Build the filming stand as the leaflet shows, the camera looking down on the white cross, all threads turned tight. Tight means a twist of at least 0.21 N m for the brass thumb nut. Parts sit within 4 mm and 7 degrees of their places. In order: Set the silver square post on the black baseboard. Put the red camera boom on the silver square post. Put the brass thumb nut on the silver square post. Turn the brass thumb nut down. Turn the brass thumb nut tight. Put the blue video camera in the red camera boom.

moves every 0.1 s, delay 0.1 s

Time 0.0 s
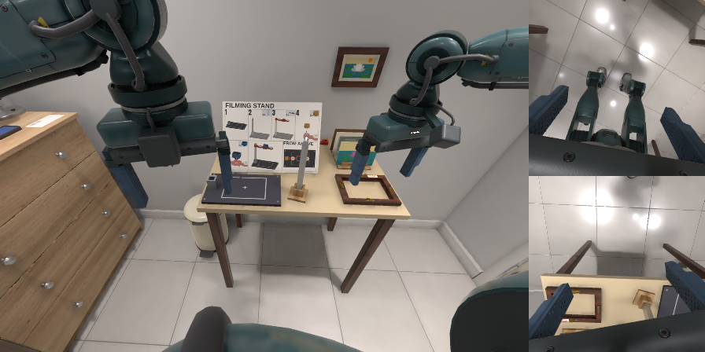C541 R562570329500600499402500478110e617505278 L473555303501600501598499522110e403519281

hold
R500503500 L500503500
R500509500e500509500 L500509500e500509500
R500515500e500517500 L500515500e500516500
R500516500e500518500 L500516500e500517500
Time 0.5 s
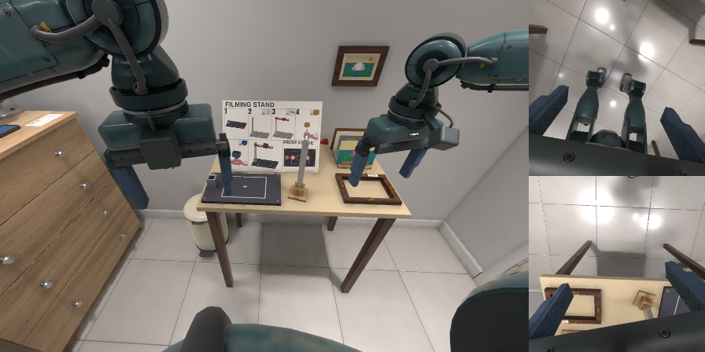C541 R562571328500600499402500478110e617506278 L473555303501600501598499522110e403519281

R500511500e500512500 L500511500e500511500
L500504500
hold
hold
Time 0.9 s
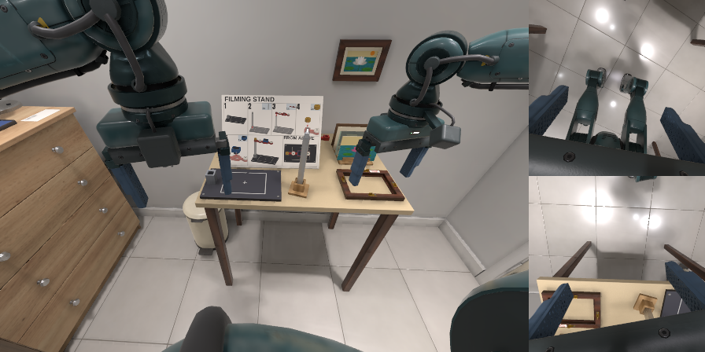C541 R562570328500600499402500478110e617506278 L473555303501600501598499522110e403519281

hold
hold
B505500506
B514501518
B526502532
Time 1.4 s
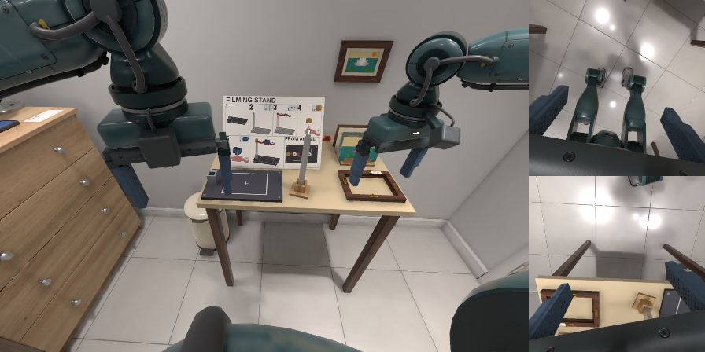C540 R562570329500600499402500478110e616506279 L473555303500600501598499522110e403519282

B536503545
B545504556
B552505564
R499500501 B556506569
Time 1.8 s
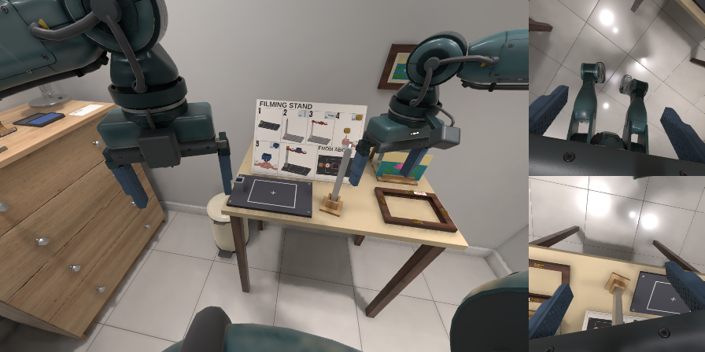C540 R562571329500600499402500478110e616506278 L473555303501600501598499522110e403519282

B557506572
B556506571
B552506566
B546505558
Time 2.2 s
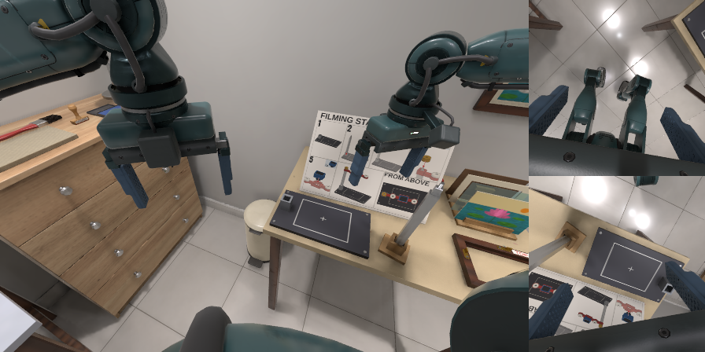C541 R562571328500600499402500478110e617506278 L473555303501600501598499522110e403519281

B538504549
B529502537
B518501524
B507501509
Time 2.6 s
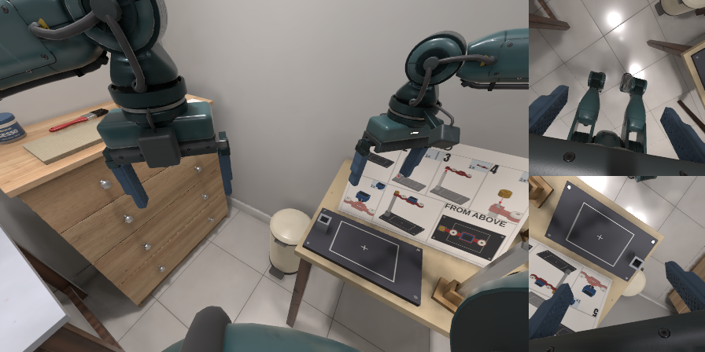C541 R562571328500600499402500478110e617505278 L473555303501600500598499522110e404519281

hold
hold
hold
hold
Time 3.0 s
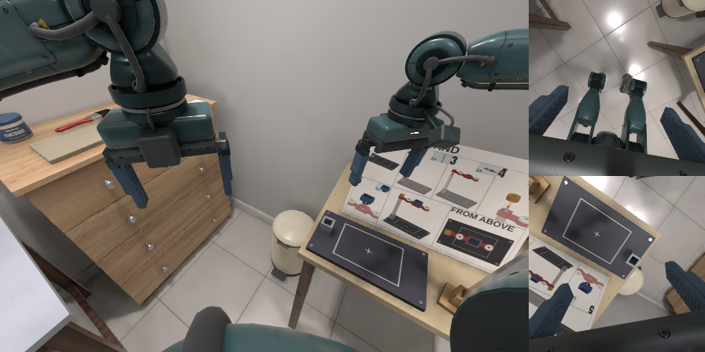C540 R562571329500600499402500478110e617506278 L473555303501600501598499522110e403519282

hold
hold
R501499499500506500500
R502498498500513500500
R504497497500519500500
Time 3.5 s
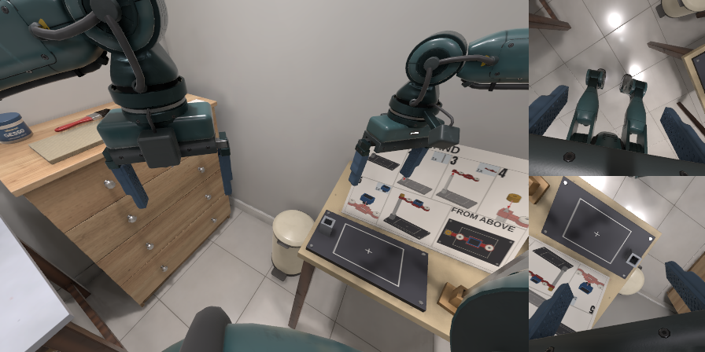C541 R562570328500600499401500485110e617505277 L473555303501600501598499522110e403519281

R506497496500522500500
R507497495500524500500
R508497494500525500500
R508497494500524500500
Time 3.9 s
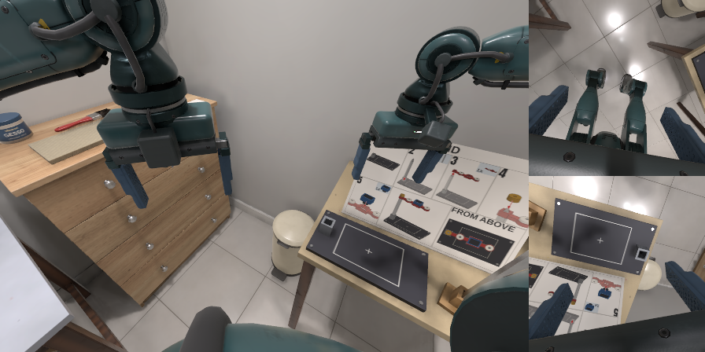C541 R565569326500600499402500519110e619506274 L473555303501600501598499522110e403519281

R509497493500524499500
R510496493500525499500
R511496493500525500500
R512496492499525500500
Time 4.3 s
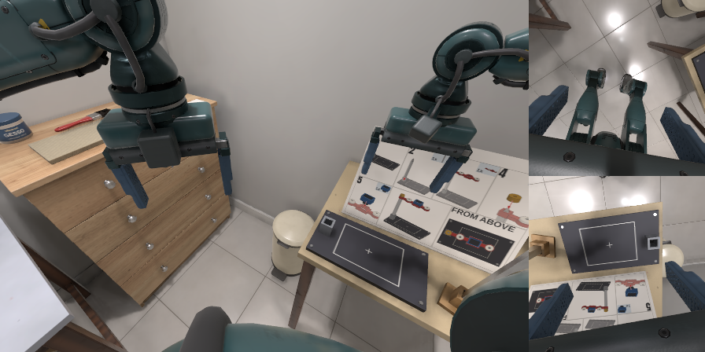C541 R569567323501600499416501554110e622507269 L473555303501600501598499522110e403519281

R513495492499524499494
R514494491500524499500
R515494490500525499490
R518494489500525499500
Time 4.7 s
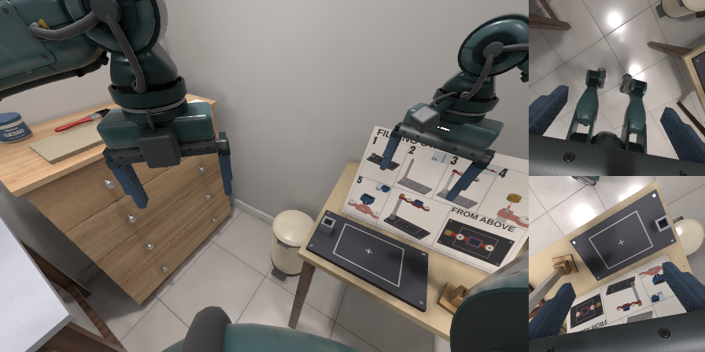C541 R574565320501600499438502579104e624510265 L473555303501600501598499522110e403519281

R520494488500525499491
R521494487500524499500e507508481
R523495486499524498489e503496476
R525495484500525498500e501491470
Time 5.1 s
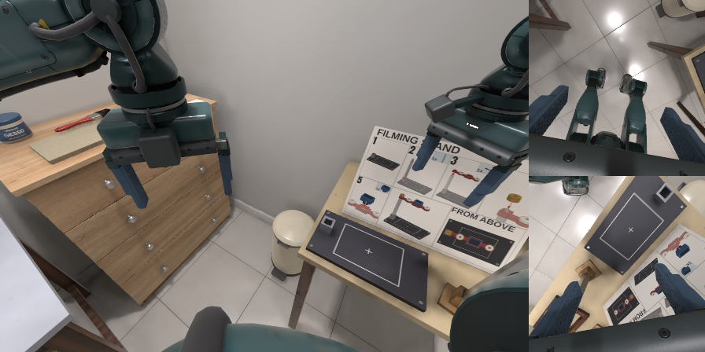C541 R584562314502600498477502597082e629515255 L473555303501600501598499522110e403519281

R526496483500525498487e499488466
R527498483500525499500e496485464
R528500483500525499486
R529502482501524498500
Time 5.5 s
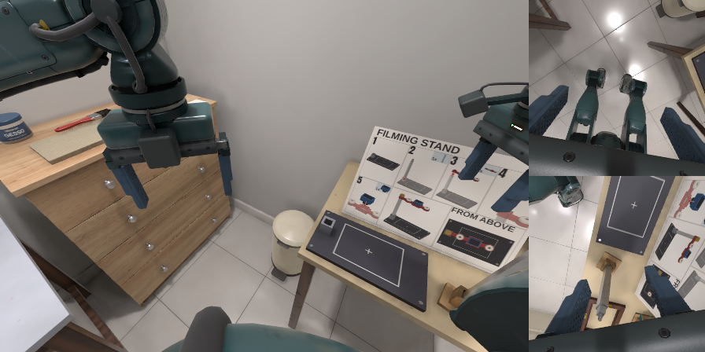C541 R595561307503600497515503599061e627509239 L473555303501600501598499522110e403519281

R530504481501524499490
R530506481501524499500
R530507481500524499500
R527509482500523499500
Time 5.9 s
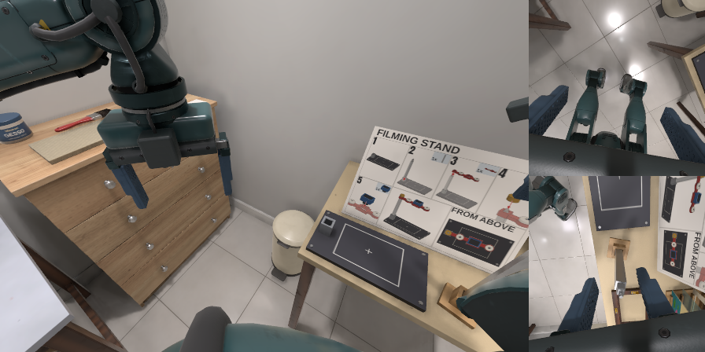C541 R609563298504600497551501586046e623505225 L473555303501600501598499522110e403519281

R524510484501521499500
R519509488501517499500
R513508492500512499500
R506505496500506499500
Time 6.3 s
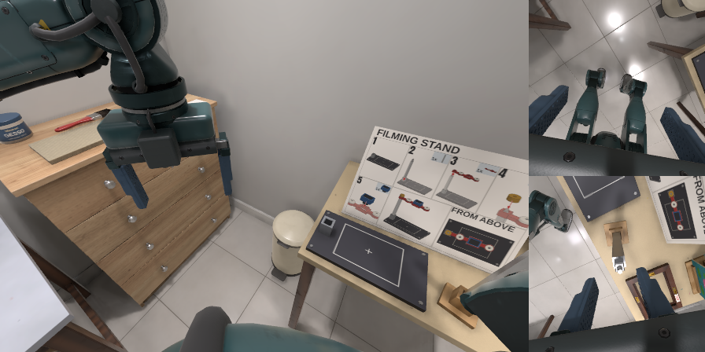C541 R618567292504600497574499568046e620504218 L473555303501600501598499522110e403519281

hold
R500500500
hold
R500502501
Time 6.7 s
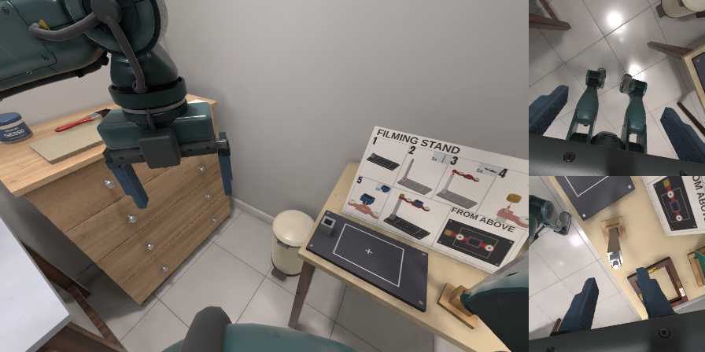C541 R619568291505600497576499565046e619504218 L473555303501600501598499522110e403519281

R499510502498500500500
R498520503497499500500
R498525502498499500500
R499527501
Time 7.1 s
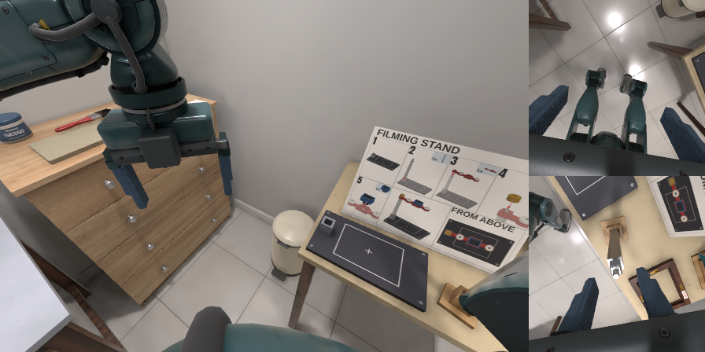C541 R619574292504600494575501566046e621504221 L473555303501600501598499522110e403519281

R500526500500500500500
R500525500
R500522500
R500520500
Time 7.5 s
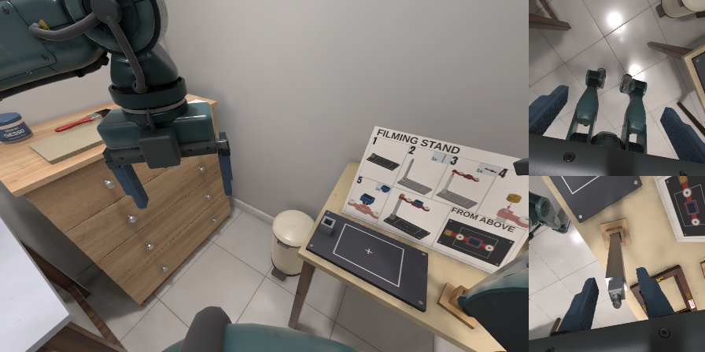C541 R619586292504600493575501566046e623506224 L473555303501600501598499522110e403519281

R500517500
R500513500
R500507500
hold
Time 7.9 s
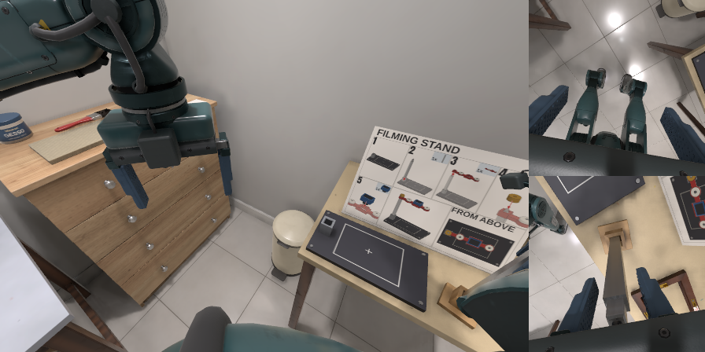C541 R619592291504600493575501566046e624507226 L473555303501600501598499522110e403519281

hold
R500500501500500500460
R500500501500500500460
R500500500500500500460
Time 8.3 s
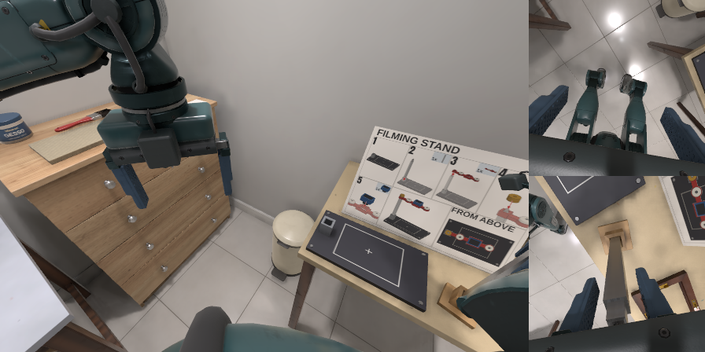C541 R618593292504600493575501566036e624507227 L473555303501600501598499522110e403519281

R500499500500500500464
hold
R500500500
hold
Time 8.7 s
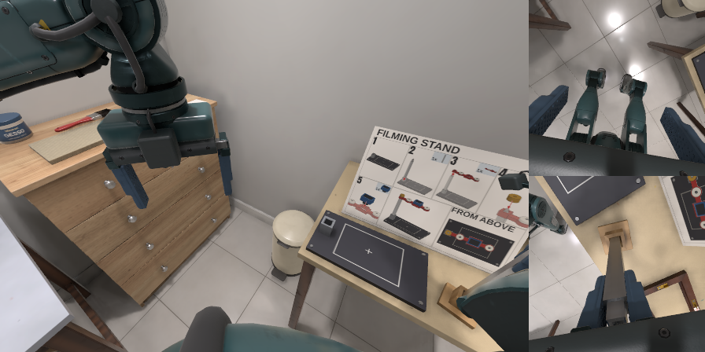C541 R618593292504600493575501566020e624507227 L473555303501600501598499522110e403519281

hold
R500488500
R500476500
R500472500
R500474501
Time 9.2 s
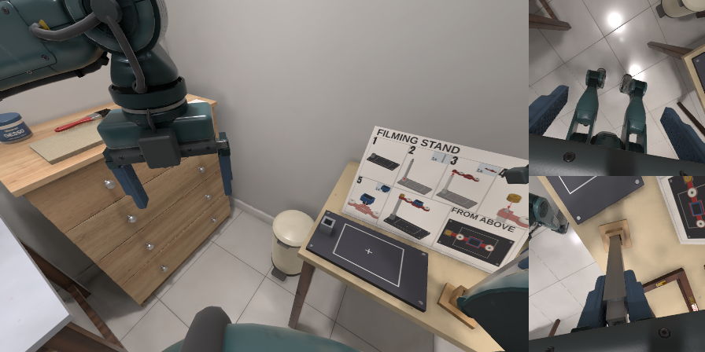C541 R618586292504600493575501566020e623505224 L473555303501600501598499522110e403519281

R499482507500504500500
R497491515500508499500
R495495525500511499500
R493496532501514499500
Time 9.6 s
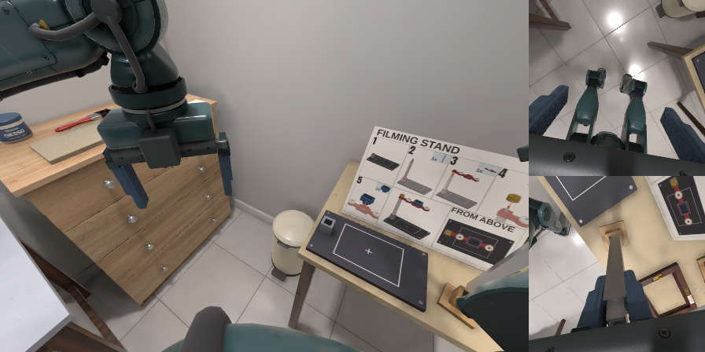C541 R618579295505600493579500561020e623505226 L473555303501600501598499522110e403519281

R492496536501517499500
R490496537501518499500e510516537
R489497536501518500500
R488497533501518500500
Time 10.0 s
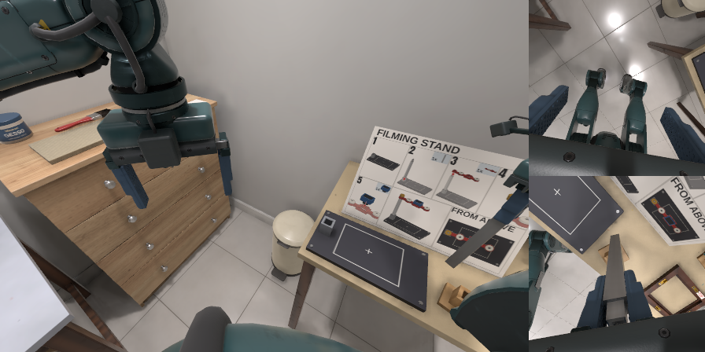C541 R614578310505600493591499540020e627509242 L473555303501600501598499522110e403519281

R487497529502518499500
R485497526502518498500
R483497522501518499500
R480498517501518500500
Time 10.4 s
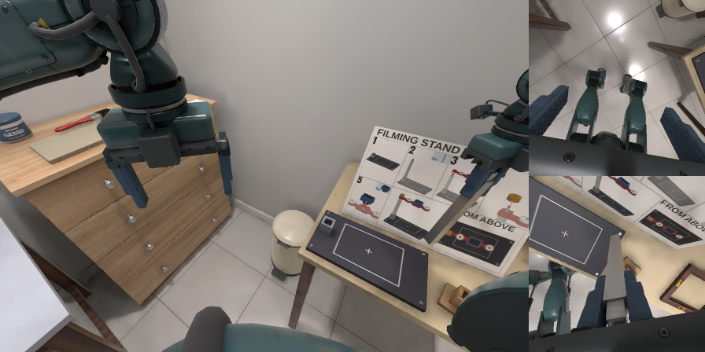C541 R609576324505600493599496514020e629518256 L473555303501600501598499522110e403519281

R477498511501519500500
R473498507501519500500
R466498505501518500500
R460498504501517500500
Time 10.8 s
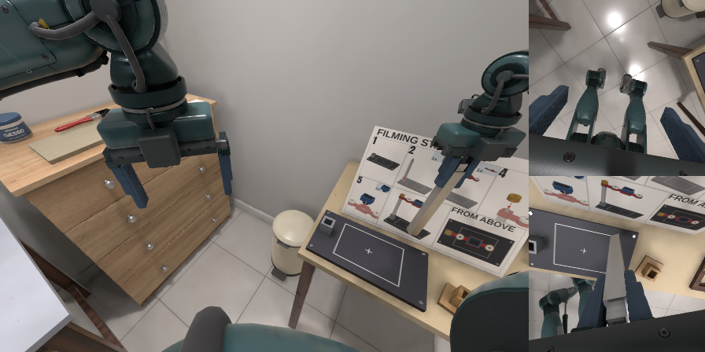C541 R597576330503600493598496481020e627517266 L473555303501600501598499522110e403519281

R453497505501516501500
R447496508501515502500
R445495512500513502500
R446495515500510502500
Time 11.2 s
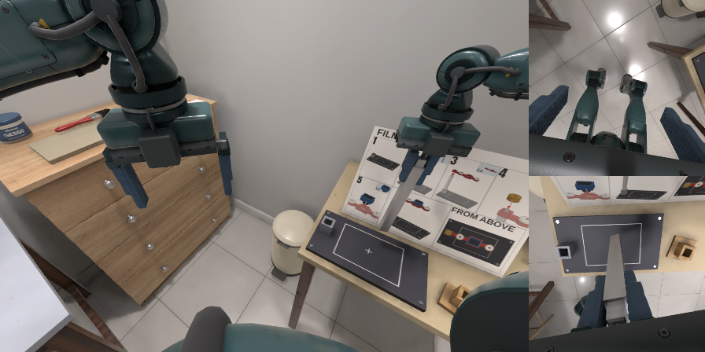C541 R576575333501600494591496458020e615503278 L473555303501600501598499522110e403519281

R450496516501508503500
R455497516501507503500
R465499514500506502500e475493521
R475501511500504501500
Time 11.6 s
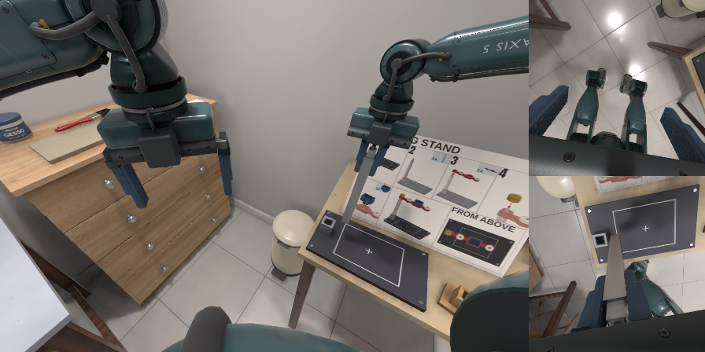C541 R555574340497600494585499448020e601496289 L473555303501600501598499522110e403519281

R487501506501502501500
hold
hold
hold
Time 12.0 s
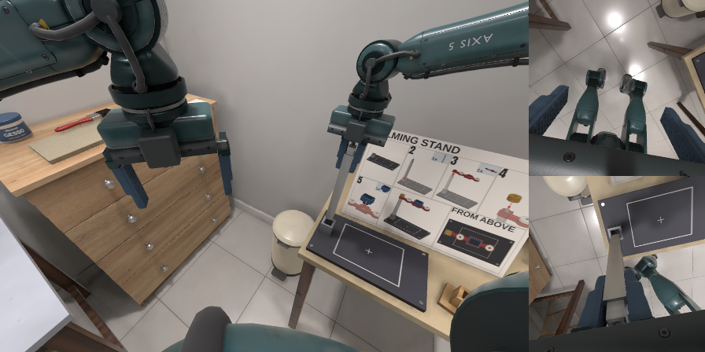C541 R550574342496600494584500445020e599496291 L473555303501600501598499522110e403519281

hold
hold
R501499500
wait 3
R501507502
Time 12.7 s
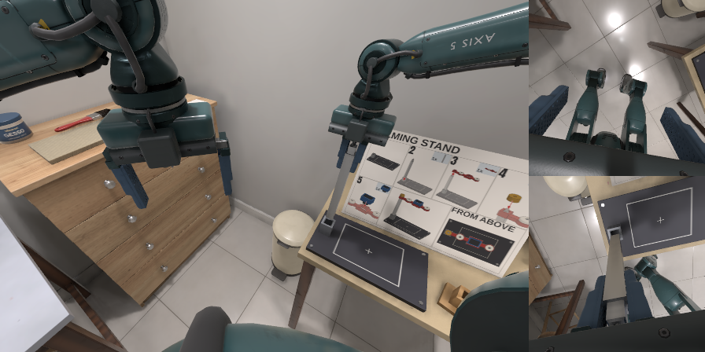C541 R550574342496600494584500445020e599496291 L473555303501600501598499522110e403519281

R502514504499500500500
R502514503
R500511501
R499510500
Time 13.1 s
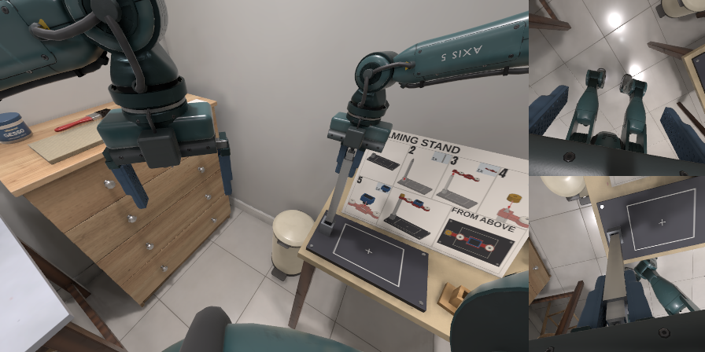C541 R551580343496600493584500445020e598498293 L473555303501600501598499522110e403519281

R500509500
R500510500
R500512500
R500513500
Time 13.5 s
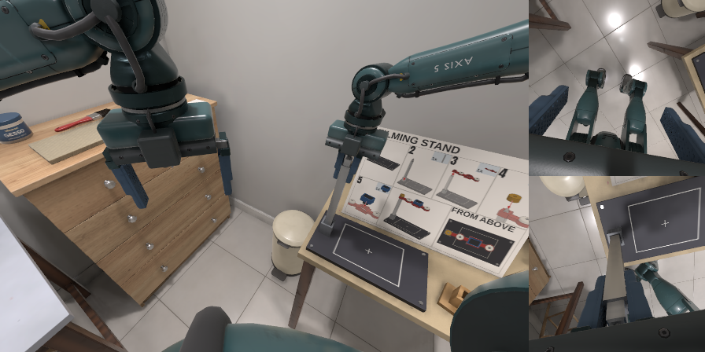C541 R550585343496600494584500445020e598499295 L473555303501600501598499522110e403519281

R500513500
R500513500
R500512500
R500509500
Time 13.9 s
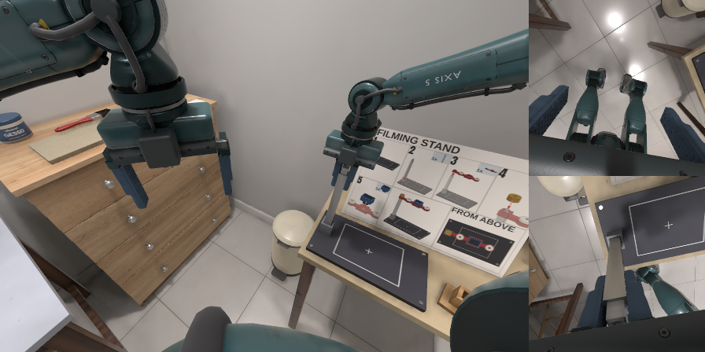C541 R551591343496600493584500445020e597501297 L473555303501600501598499522110e403519281

R500507500
R500504500
hold
hold
R500501500500500500527
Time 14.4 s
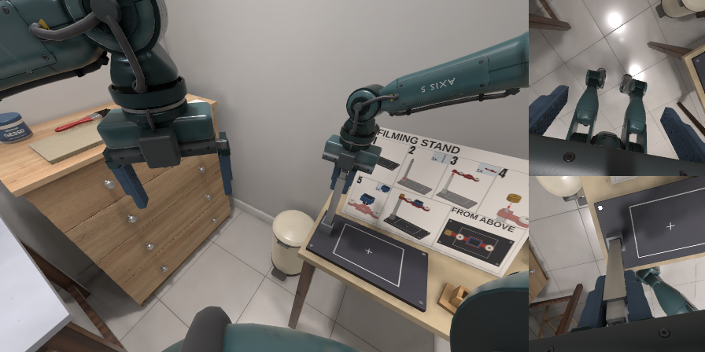C541 R550592343496600494584500445020e597501297 L473555303501600501598499522110e403519281

hold
hold
hold
hold
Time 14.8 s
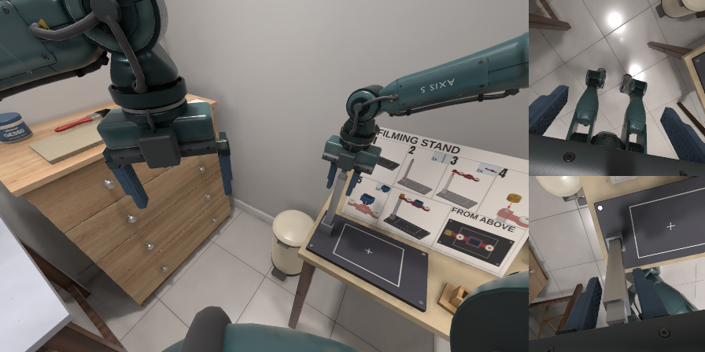C541 R550593343496600493584500445046e597501297 L473555303501600501598499522110e403519281

hold
R500494500
R500485500
R500477500e505495492
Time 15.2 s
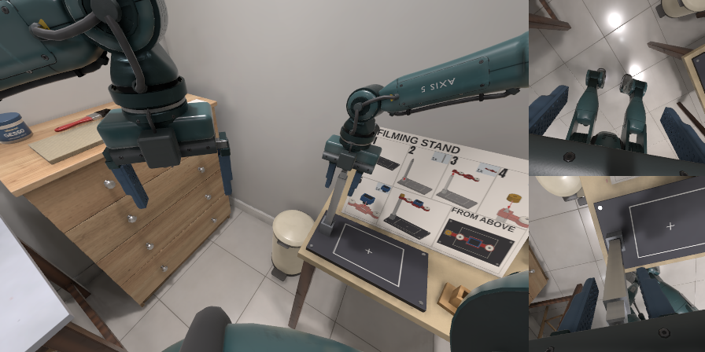C541 R550592343496600493584500445047e597501297 L473555303501600501598499522110e403519281

R500472500
R501470500
R500469499
R500470499
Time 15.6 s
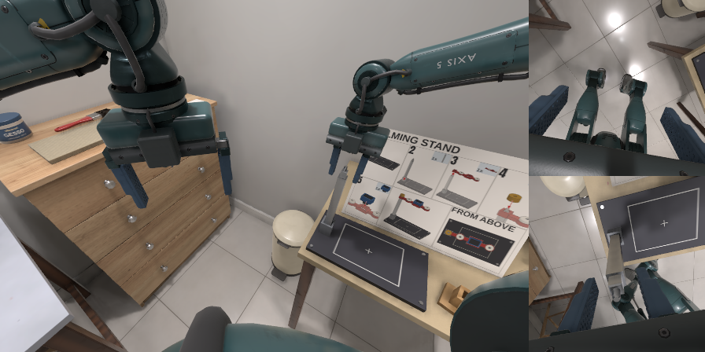C541 R551578343496600494584500445047e599497292 L473555303501600501598499522110e403519281

R500471500
R500475500e502497495
R500481500e505503499
R501489500e505505501
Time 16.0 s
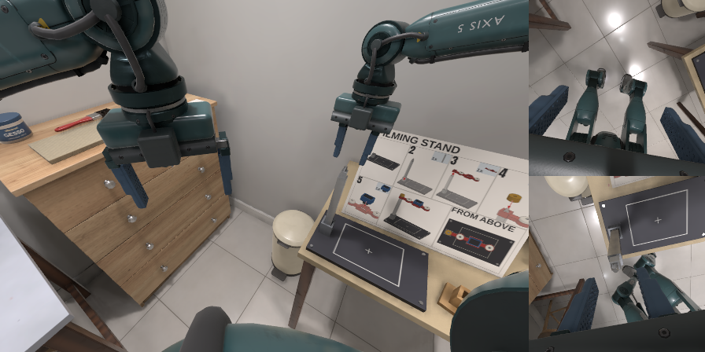C541 R550567343496600494584500445047e599495290 L473555303501600501598499522110e403519281

R500496500e502503501
hold
hold
hold
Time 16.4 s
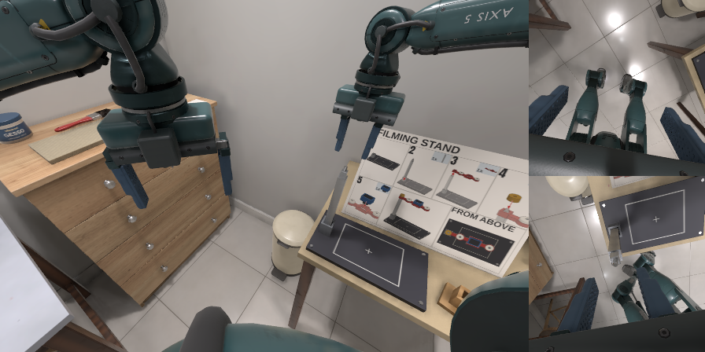C541 R550564343496600493584500445047e600496290 L473555303501600501598499522110e403519281

B499499501
B498496504
B496492509
R501500500 B494488514
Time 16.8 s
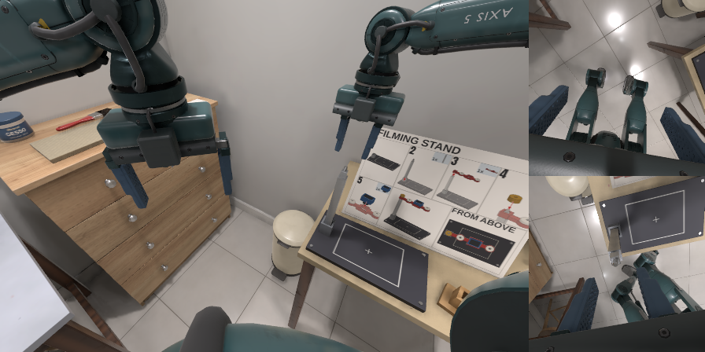C541 R551564343496600493584500445047e601496290 L473555303501600501598499522110e403519281

B493484518
B491480522
B489477526
B488473530
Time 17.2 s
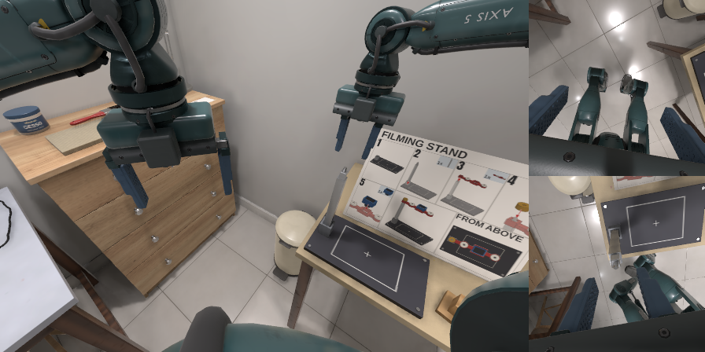C541 R551564343496600493584500445047e600496290 L473555303501600501598499522110e403519281

B487470533
B486468535
B485466538
B485465540
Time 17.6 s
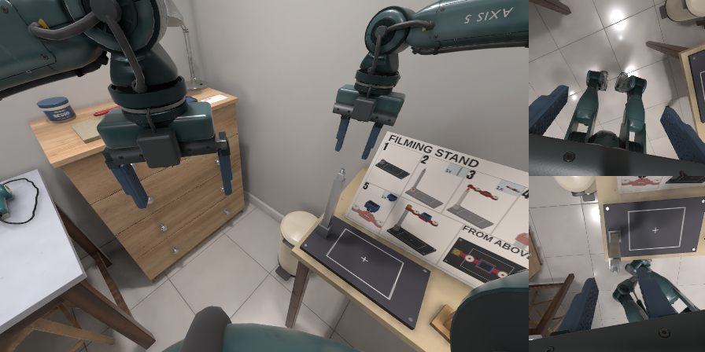C541 R551564343496600493584500445047e599496289 L473555303501600501598499522110e402519283

B484463541
B484462542
B484462542
B484463542
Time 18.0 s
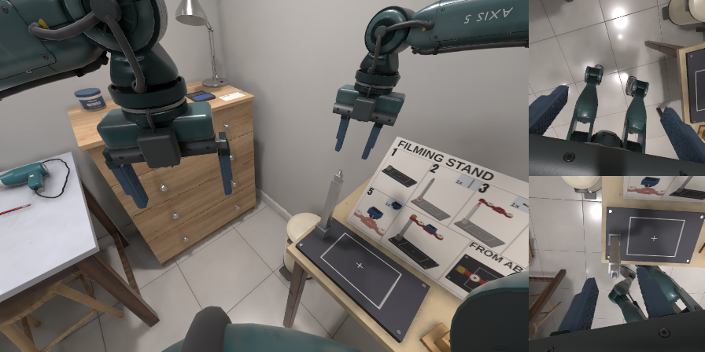C541 R551564343496600493584500445047e600496290 L473555303501600501598499522110e403519281

B484463541
B484464540
B485466539
B486468536
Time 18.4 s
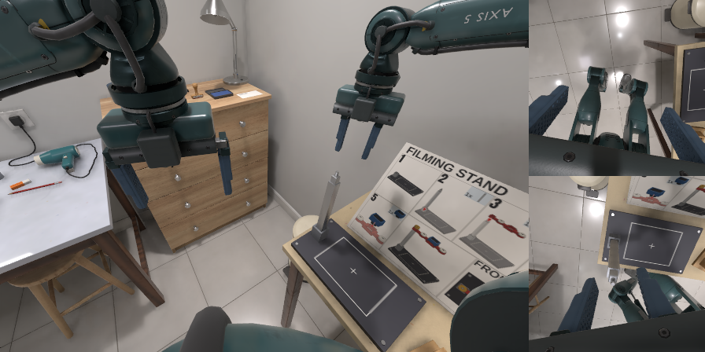C541 R550564343496600493584500445047e600496290 L473555303501600501598499522110e403519281

B487470533
B488472530
B489476527
B491480523
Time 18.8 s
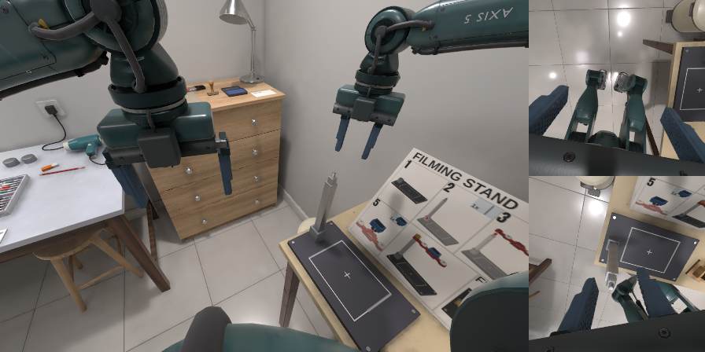C541 R551564343496600493584500445047e599496289 L473555303501600501598499522110e402519283

B492483519
B494487515
B496491510
B498495506
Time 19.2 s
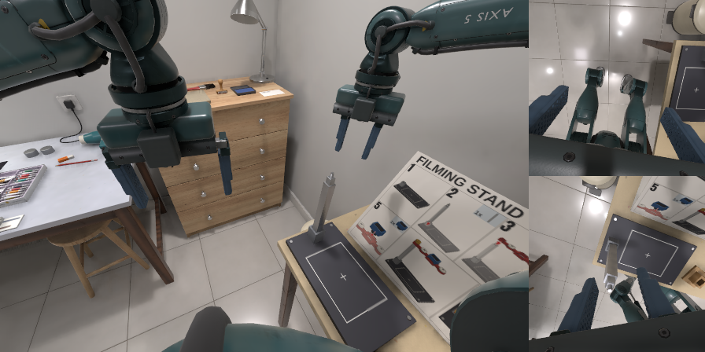C541 R550564343496600494584500445047e600496290 L473555303501600501598499522110e403519281

hold
hold
hold
R504498490500504500500
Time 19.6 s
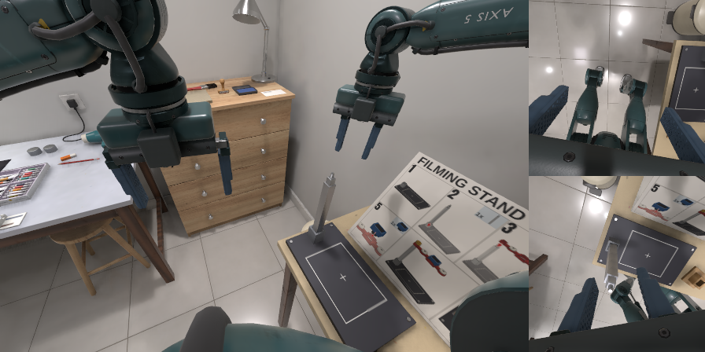C541 R551564343496600493584500445047e600496290 L473555303501600501598499522110e403519281

R509497480500509499500
R515498473499514499500
R520501469499517498500
R525501469499517498500
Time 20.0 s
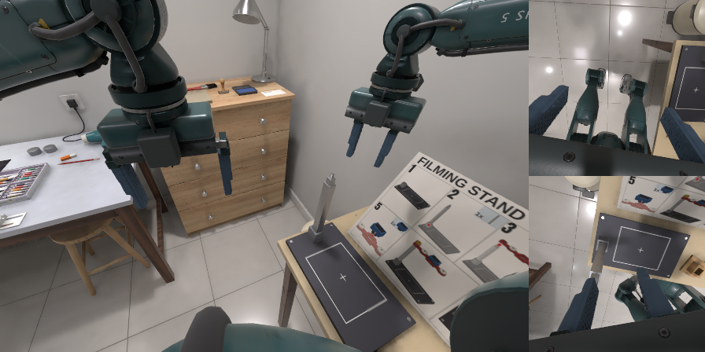C541 R557564332497600494571498430047e608496280 L473555303501600501598499522110e403519281

R530500471499518498500e528514471
R535497474499518497500e529519470
R540494478499518496500e527523470
R546490483499518496500
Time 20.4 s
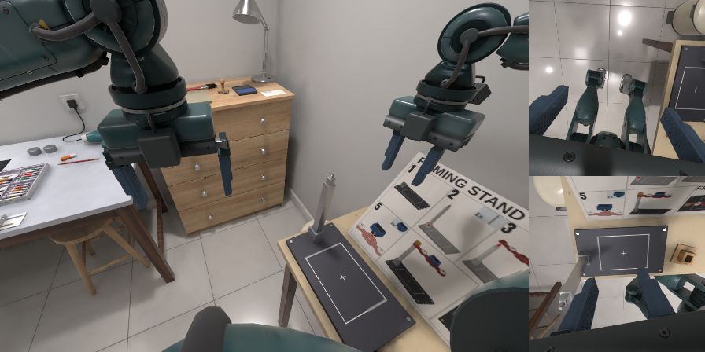C541 R571563320499600494550495413047e621504267 L473555303501600501598499522110e403519281

R550488486498518495500
R553487488498517495500e512511470
R554488490499517495500e502490464
R555490489500517495500e496481463
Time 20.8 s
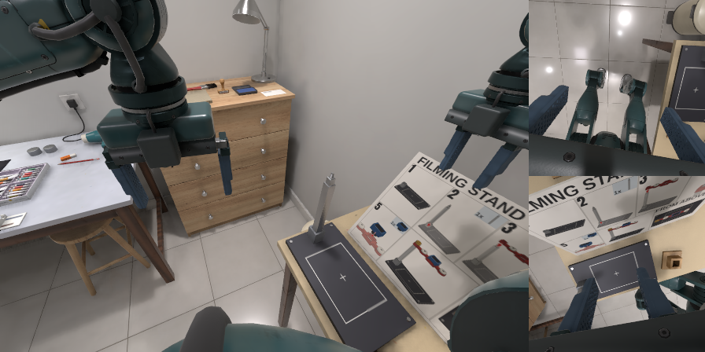C541 R590558315502600492528492404047e627511257 L473555303501600501598499522110e403519281

R556493487500517495500e496486465
R556497485500517495500
R555501483500517495500
R553505480500517495500
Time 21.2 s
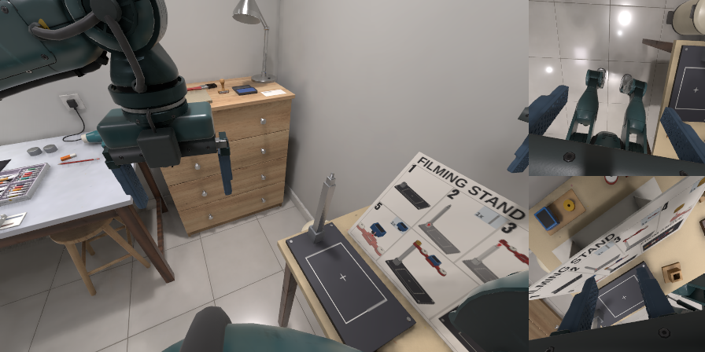C541 R617556308507599491499491400047e625505239 L473555303501600501598499522110e403519281

R551509476500517495500
R548514473501517495500
R544518471501517495500e496503472
R541522469501517496500e497506475
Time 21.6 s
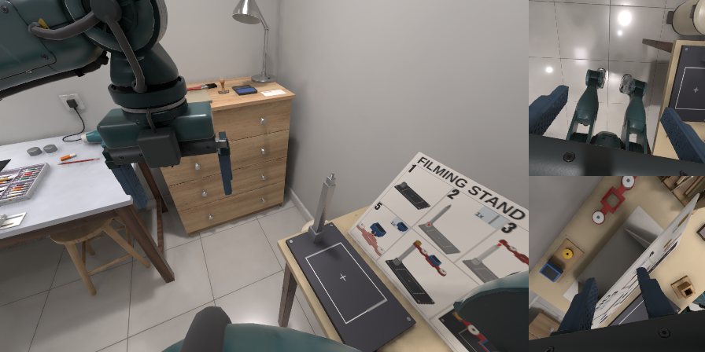C541 R638562296511599490473493404047e623505227 L473555303501600501598499522110e403519281

R538525469501516496500
R536527468502516496500
R533528468502516497500
R532531468502515497500
